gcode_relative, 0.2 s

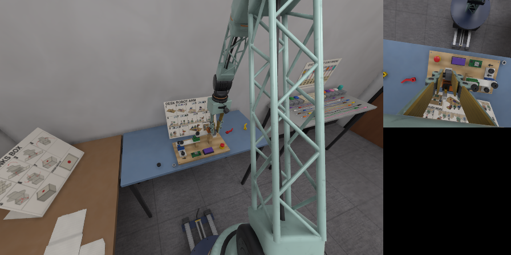R 676 -190 187, 0 0 -100, -1 100 0, 27. Base. Camera 60 184 826, 71 -23 -66, -31 -95 0

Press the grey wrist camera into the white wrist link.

G91 G1 X0.0 Y0.2 Z-4.1 A0.0 B0.0 C0.0 S0.5
